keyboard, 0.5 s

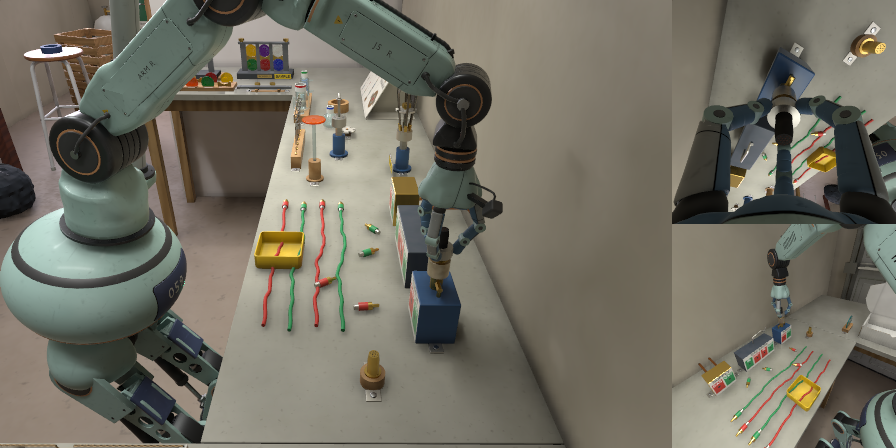R 176 443 663, 0 100 0, -100 0 3, 32, tips 0 -23 146, 20 12 146, -22 12 146. Camera 618, 0 52 86, 100 0 0

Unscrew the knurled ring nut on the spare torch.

> q47 x16 thumb 0 0 1 index 2 1 2 middle -1 1 1
